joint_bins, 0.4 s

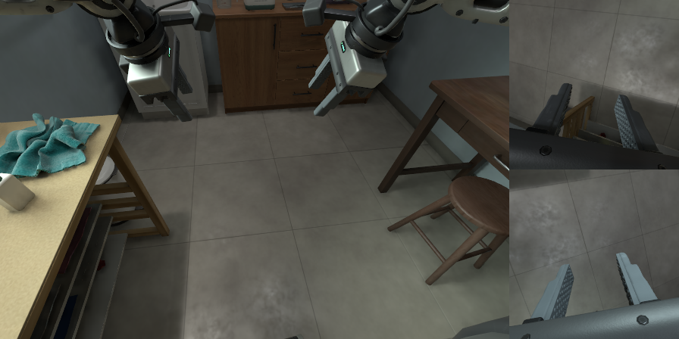R joints 112 61 -101 114 -89 70 -31, 474 -214 234, 39 20 -90, 92 -11 38, 50. L joints 115 25 -107 96 -83 62 -28, 511 30 232, 34 -22 -91, -92 12 -37, 50. Torso joints 391. Base. Head -12 48. Camera 118 -16 463, 65 -14 -74, -21 -98 0

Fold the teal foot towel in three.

128 128 128 129 128 128 128 117 128 128 128 129 128 128 128 117 128 185 128 128 128 128
